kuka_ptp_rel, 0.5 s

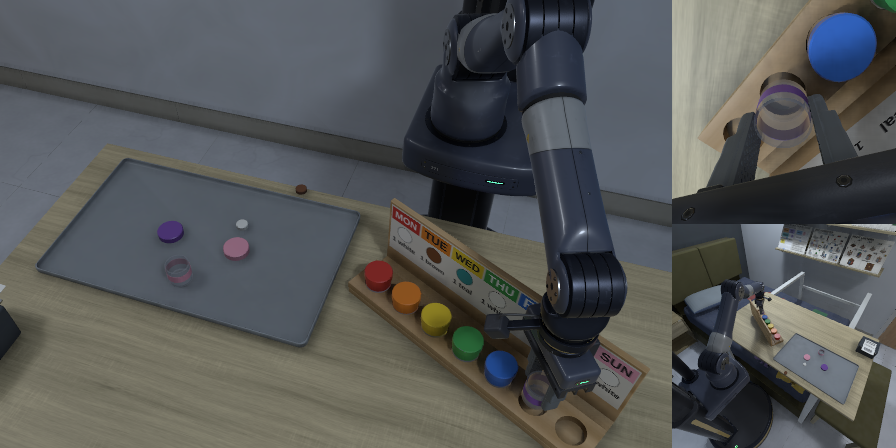R joints -22 58 51 0 70 -101, 622 224 72, 1 1 -100, -84 -54 -1, 40. Torso joints 505. Base. Camera 1119 117 871, -63 -24 -74, -34 94 -1

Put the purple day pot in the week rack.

PTP_REL {A1 0.06, A2 0.74, A3 0.23, A4 0.00, A5 -0.97, A6 -0.07}
GRIP(35.4)
